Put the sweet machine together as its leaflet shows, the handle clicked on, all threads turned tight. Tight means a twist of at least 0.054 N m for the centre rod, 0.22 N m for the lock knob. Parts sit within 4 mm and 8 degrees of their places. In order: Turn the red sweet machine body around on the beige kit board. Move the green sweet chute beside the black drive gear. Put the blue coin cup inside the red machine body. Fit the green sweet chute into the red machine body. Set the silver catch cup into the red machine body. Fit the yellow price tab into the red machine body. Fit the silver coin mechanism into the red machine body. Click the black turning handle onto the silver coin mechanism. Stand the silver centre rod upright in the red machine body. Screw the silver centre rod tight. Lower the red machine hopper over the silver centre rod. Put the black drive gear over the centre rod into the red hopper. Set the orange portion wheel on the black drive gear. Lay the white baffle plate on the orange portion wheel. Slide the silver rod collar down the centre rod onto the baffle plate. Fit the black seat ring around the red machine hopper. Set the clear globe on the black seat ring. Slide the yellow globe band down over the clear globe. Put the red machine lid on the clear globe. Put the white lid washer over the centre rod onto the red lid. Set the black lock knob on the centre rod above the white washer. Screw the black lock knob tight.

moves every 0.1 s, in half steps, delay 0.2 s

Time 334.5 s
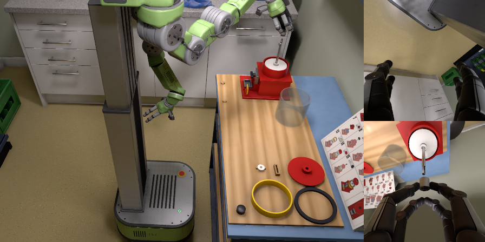C544 R615684587555582483530500595015t518485646i518516646m482505646r482494646e532652541 L468829601457587525419475447126t518574647i518426647m482426647r482574647e469702587

R498502498
hold
hold
hold
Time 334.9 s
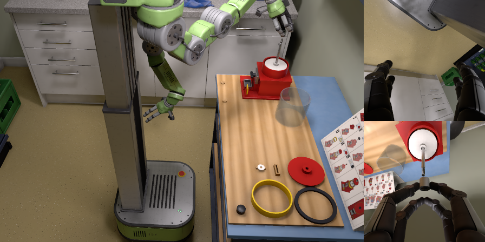C544 R615685587555582483530500595015t518485646i518516646m482505646r482494646e532653541 L468829601457587525419475447126t518574647i518426647m482426647r482574647e469702587

hold
hold
R497498494
hold
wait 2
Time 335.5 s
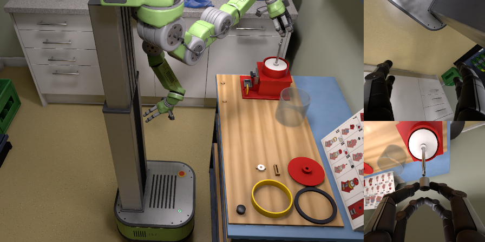C544 R615685587555582483530500595015t518485646i518516646m482505646r482494646e532653541 L468829601457587525419475447126t518574647i518426647m482426647r482574647e469702587

R498510496500500498500
R498524496
R496536496
R498540496
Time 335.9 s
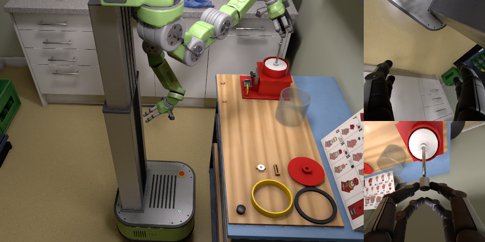C544 R615688587555582483530500595015t518485646i518516646m482505646r482494646e531655540 L468829601457587525419475447126t518574647i518426647m482426647r482574647e469702587

R498556496
R498570498
R498576498
R498578496
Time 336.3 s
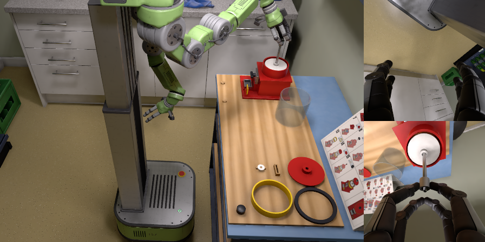C544 R615701587555582483530500595015t518485646i518516646m482505646r482494646e531660539 L468829601457587525419475447126t518574647i518426647m482426647r482574647e469702587

R498574496
R498568496
R498550496
R498530496
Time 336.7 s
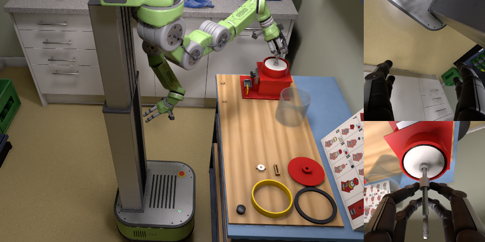C544 R615715586555582483530500595015t518485646i518516646m482505646r482494646e530666539 L468829601457587525419475447126t518574647i518426647m482426647r482574647e469702587

R498512496
hold
hold
hold
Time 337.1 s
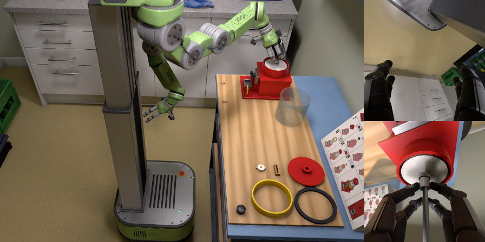C544 R615719586555582483530500595015t518485646i518517646m482505646r482494646e530668538 L468829601457587525419475447126t518574647i518426647m482426647r482574647e469702587

R498498498
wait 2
Rt500505498i500491497m500492496r500508496
Rt500499500i500499500m500499500r500501500
Ri500501500m500501500r500499500
Rt500499500i500502500m500502500r500498500
Rt500498500i500502500m500502500
Rt500497500i500502500m500502500r500498500
Rt500492500i500508500m500512500r500487500
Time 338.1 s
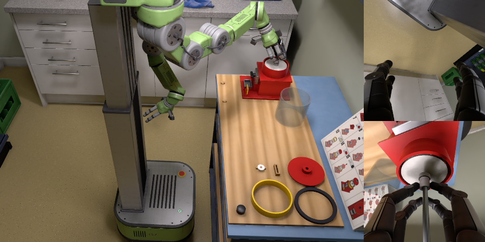C544 R615719586555582483530500595020t518483646i518519647m482507647r482492646e530668538 L468829601457587525419475447126t518574647i518426647m482426647r482574647e469702587

Rt500492500i500508500m500516500r500484500
Rt500495500i500505500
Rt500499500i500501500
Ri500498500
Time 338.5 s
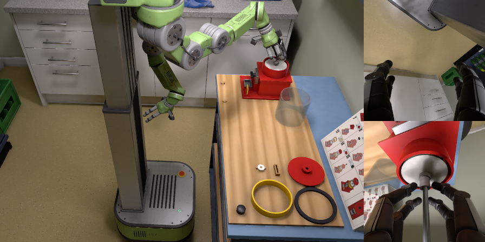C544 R615719586555582483530500595034t518476646i518526647m482518647r482481646e530668538 L468829601457587525419475448126t518574647i518426647m482426647r482574647e469702587

hold
Rm500501500
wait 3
R492498499
R482494502
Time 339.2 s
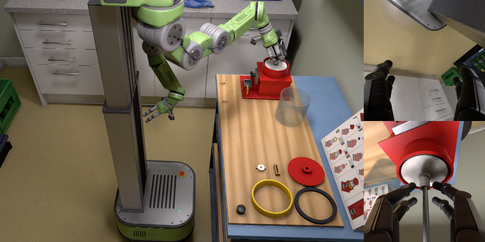C544 R615719586555582483530500595033t518476646i518524647m482524647r482476646e530668538 L468829601457587525419475447126t518574647i518426647m482426647r482574647e469702587

R460492506
R432494508
R420500483500502500500t500494500i500506500m500506500r500494500
R430498440500504500500t500489500i500511500m500511500r500489500
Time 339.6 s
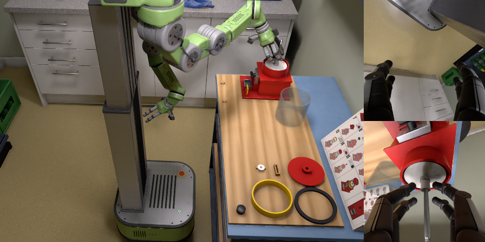C544 R607719588555582483530500595033t518476646i518524647m482524647r482476646e525671537 L468829601457587525419475447126t518574647i518426647m482426647r482574647e469702587

R449498402500506500500t500484500i500516500m500516500r500484500
R465500381500506500500t500482500i500518500m500518500r500482500
R475500374498506500500t500482500i500519500m500519500r500481500
R478500371498506500500t500482500i500519500m500519500r500481500
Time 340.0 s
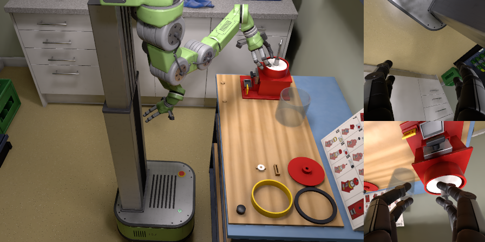C544 R596718571555581482532499595063t518460647i518539647m482539647r482461647e514681522 L468829601457587525419475447126t518574647i518426647m482426647r482574647e469702587

R482502373498506502500t500482500i500519500m500519500r500481500
R486504373498508502500t500484500i500519499m500519499r500481499
R490504372t500482500i500519499m500519499r500481499
R494506372498506500500t500483497i500519496m500518496r500481496
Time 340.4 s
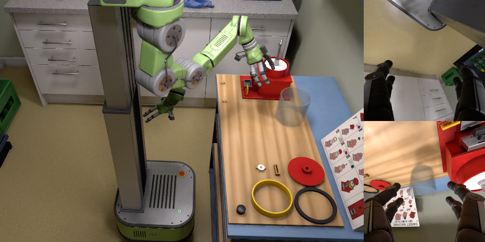C544 R592719541554582480536499593113t518435647i518565647m482565647r482435647e505688505 L468829601457587525419475447126t518574647i518426647m482426647r482574647e469702587

R500510371498506500500t500482493i500518492m500518492r500482492
R507516375498506500500t500486491i500514492m500514492r500486492
R513518376498506500500
R519520378498506500500
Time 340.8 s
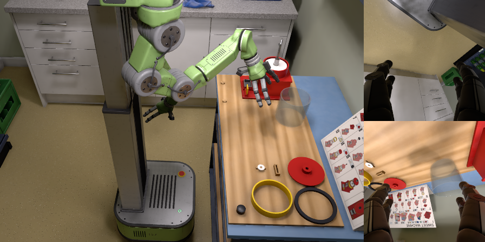C544 R593722515553582478539500592126t518415640i518585640m482585640r482415640e496691493 L468829601457587525419475447126t518574647i518426647m482426647r482574647e469702587

R523524379500506498500
R528526383500506498500
R532528383498506500500
R538530384498506500500
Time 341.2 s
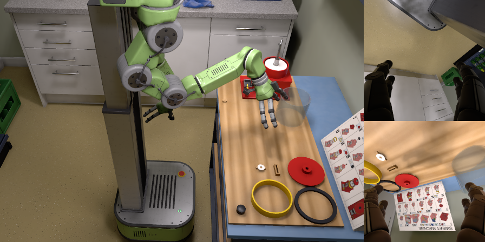C544 R597726493552582477542499591126t518412637i518588638m482588638r482413638e492693489 L468829601457587525419475447126t518574647i518426647m482426647r482574647e469702587

R538532384498506498500
R538530386498506498500
R538530386498506500500
R538530384500506500500
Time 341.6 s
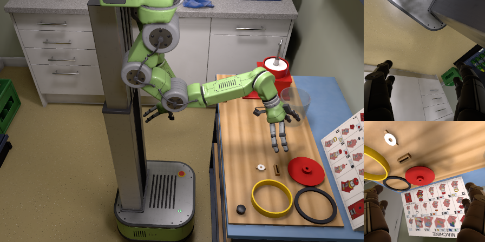C544 R606733465551582474546500589126t518412637i518588638m482588638r482412638e497695486 L468829601457587525419475447126t518574647i518426647m482426647r482574647e469702587

R540530384500506498500
R540528386
R538528386498504498500
R538530386498506500500
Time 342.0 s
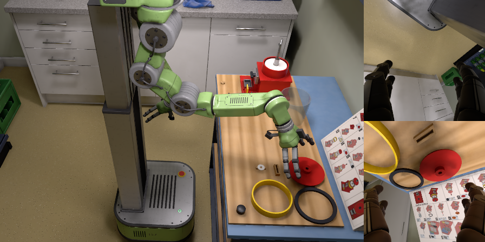C544 R615740441550582472549499587126t518412637i518588638m482588638r482412638e508695481 L468829601457587525419475447126t518574647i518426647m482426647r482574647e469702587

R535530398500506500500
R531530419
R521526446498502498500
R510516477
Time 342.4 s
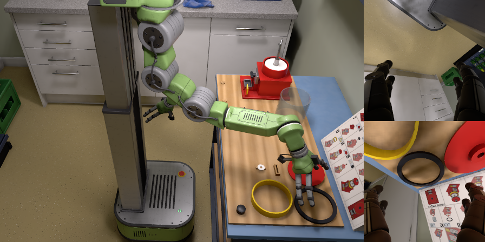C544 R622747421549582471551499586126t518412637i518588638m482588638r482412638e519693472 L468829601457587525419475447126t518574647i518426647m482426647r482574647e469702587

R504508496
R500506502
R500506502
R502504502
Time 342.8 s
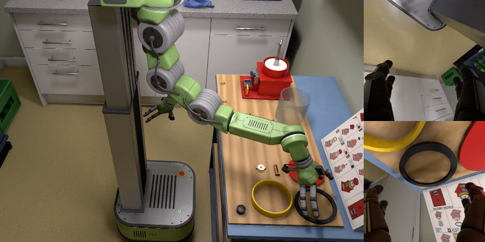C544 R623749419549582470552500586126t518412637i518588638m482588638r482412638e522693470 L468829601457587525419475447126t518574647i518426647m482426647r482574647e469702587

R502502500
hold
R498500500
hold
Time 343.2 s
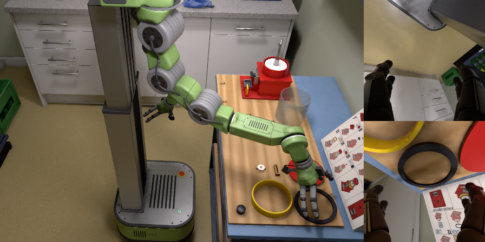C544 R623750419549582470552500586126t518412637i518588638m482588638r482412638e522693470 L468829601457587525419475447126t518574647i518426647m482426647r482574647e469702587

R498500502
hold
hold
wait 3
R498498502
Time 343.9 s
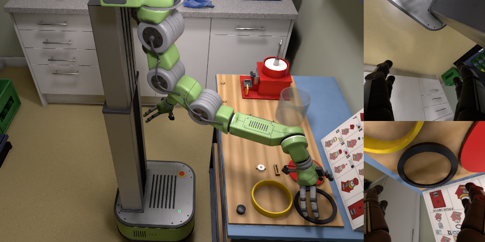C544 R623750419549582470552500585126t518412637i518588638m482588638r482412638e522693470 L468829601457587525419475447126t518574647i518426647m482426647r482574647e469702587

R498498504
hold
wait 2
R506514503
R512532505
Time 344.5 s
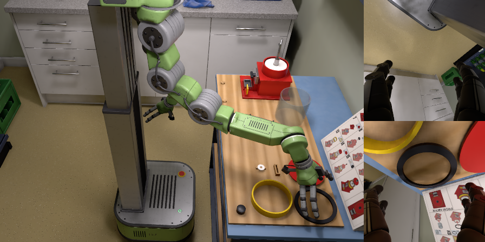C544 R623750419549582470552500585126t518412637i518588638m482588638r482412638e522693470 L468829601457587525419475447126t518574647i518426647m482426647r482574647e469702587

R516542503500500502500
R514540501
R510532499
R506524497
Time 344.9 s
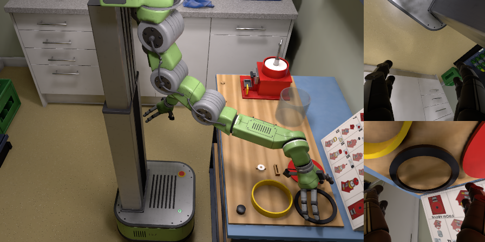C544 R626758420549582470552500585126t518412637i518588638m482588638r482412638e526693469 L468829601457587525419475447126t518574647i518426647m482426647r482574647e469702587

R502510498
hold
hold
Rt500502502i500495503m500496503r500502502
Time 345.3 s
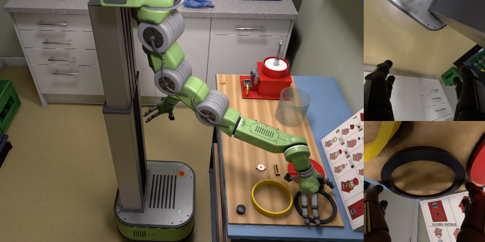C544 R627762419549582470552500585126t518412637i518588638m482588638r482412638e528693468 L468829601457587525419475447126t518574647i518426647m482426647r482574647e469702587

Rt500507505i500490506m500490506r500508505
Rt500511508i500486508m500487508r500512508
Rt500512507i500488506m500487506r500513507
Rt500510505i500489504m500488504r500512505
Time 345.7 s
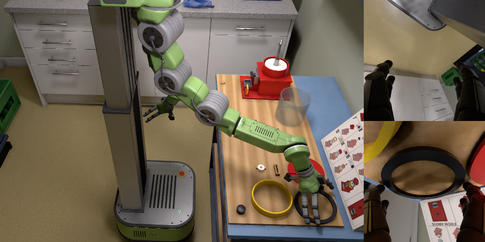C544 R627761419549582470552500585126t518419643i518579644m482578644r482420643e528693468 L468829601457587525419475447126t518574647i518426647m482426647r482574647e469702587

Rt500499499i500498501m500499501r500501501
Rt500501500i500494503m500498501r500502501
hold
Rt500506503i500491504m500494502r500506502
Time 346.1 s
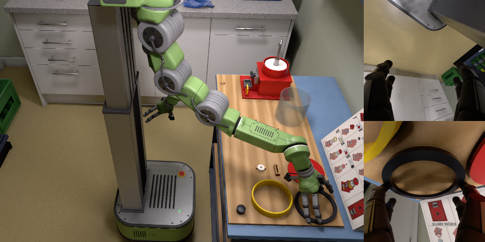C544 R627761419549582470552500585126t518419643i518579644m482573646r482425646e528692468 L468829601457587525419475447126t518574647i518426647m482426647r482574647e469702587

Rt500508503i500490504m500494502r500506502
Ri500491504
hold
hold
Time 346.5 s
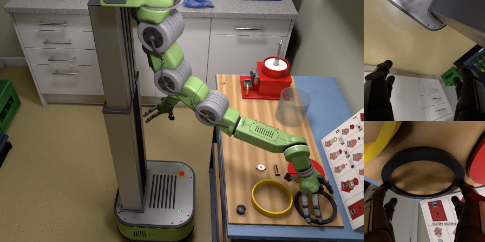C544 R627761419549582470552500585126t518421644i518579644m482567649r482432648e528692468 L468829601457587525419475447126t518574647i518426647m482426647r482574647e469702587

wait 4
R498490500
R498478502
R499452506
R497432514
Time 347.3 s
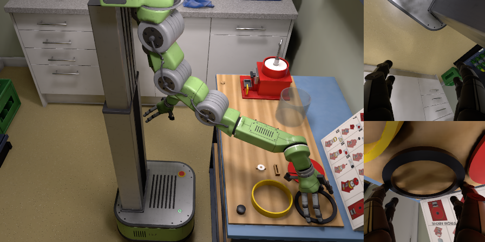C544 R627760419549582470552500585126t518421644i518579645m482566649r482432648e527692468 L468829601457587525419475447126t518574647i518426647m482426647r482574647e469702587

R496420541500496500500
R494422569500494500500
R492422585500494500500
R492424591500492500500
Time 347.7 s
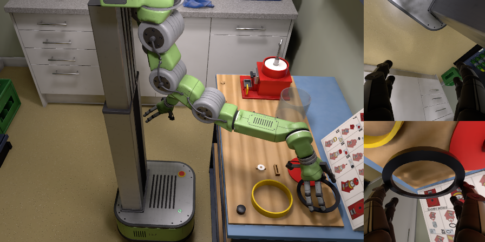C544 R627745427550582471550500587126t518421644i518579645m482566649r482432648e523691472 L468829601457587525419475447126t518574647i518426647m482426647r482574647e469702587

R493422597502492500500
R493420601502492500500
R491418603500492500500
R491418605500490500500
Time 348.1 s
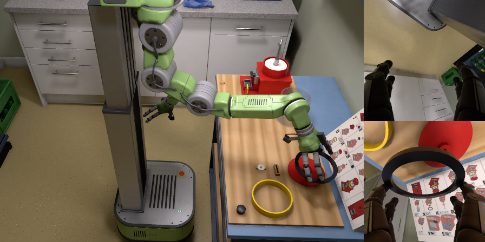C544 R625729447551582474545500589126t518421644i518579645m482566649r482432648e519690480 L468829601457587525419475447126t518574647i518426647m482426647r482574647e469702587

R491418605500490502500
R491418603502492502500
R493418603502492500500
R493418603502490500500
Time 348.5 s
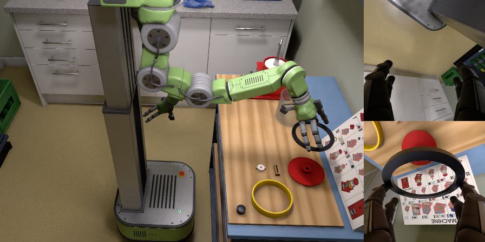C544 R623709471553582477539500592126t518421644i518579645m482566649r482432648e518685486 L468829601457587525419475447126t518574647i518426647m482426647r482574647e469702587

R491418605500490500500
R491418605500492502500
R492420607500492502500
R492424607502490500500
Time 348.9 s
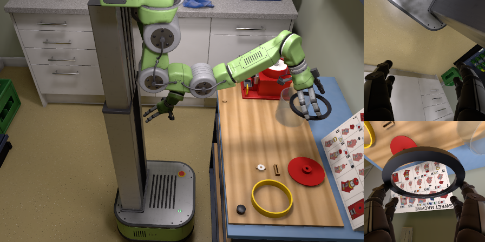C544 R622693493554582480533501594126t518421644i518579645m482566649r482432648e520679492 L468829601457587525419475447126t518574647i518426647m482426647r482574647e469702587

R490430611502490500500
R490436613500492500500
R491446617500492500500
R491454619502490500500
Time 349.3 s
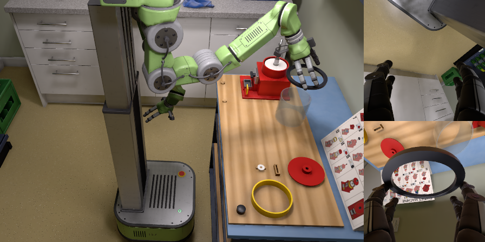C544 R620679517555582484528501596126t518421644i518579645m482566649r482432648e524670501 L468829601457587525419475447126t518574647i518426647m482426647r482574647e469702587

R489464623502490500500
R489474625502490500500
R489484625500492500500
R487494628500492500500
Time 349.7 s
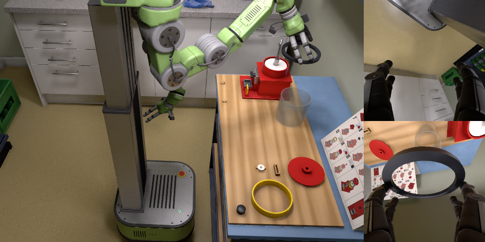C544 R618672544556582488521500598126t518421644i518579645m482566649r482432648e528661513 L468829601457587525419475447126t518574647i518426647m482426647r482574647e469702587

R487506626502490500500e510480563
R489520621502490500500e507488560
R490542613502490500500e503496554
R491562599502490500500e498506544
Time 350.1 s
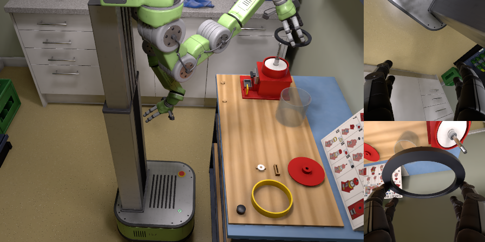C544 R616674568556582490516501599126t518421644i518579645m482566649r482432648e530656527 L468829601457587525419475448126t518574647i518426647m482426647r482574647e469703587

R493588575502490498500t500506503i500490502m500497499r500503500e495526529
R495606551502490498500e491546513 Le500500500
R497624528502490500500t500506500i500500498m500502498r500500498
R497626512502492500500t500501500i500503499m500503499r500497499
